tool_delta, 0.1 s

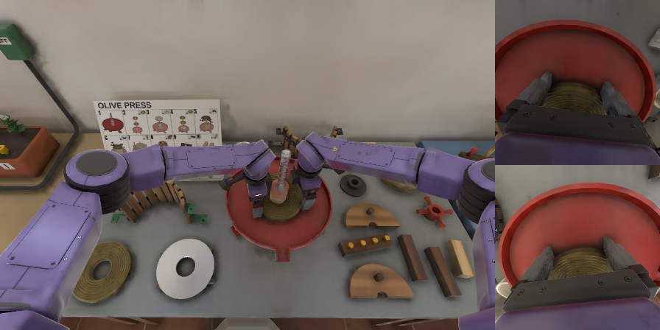R 173 665 407, 1 100 1, 18 1 -98, 94. L 21 665 380, -1 100 0, -17 0 99, 94. Base. Head 0 52. Camera 756, 0 79 62, 100 0 0

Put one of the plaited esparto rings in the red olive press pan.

R510501496499499500500 L511500494500499500500 B500500500 E500499
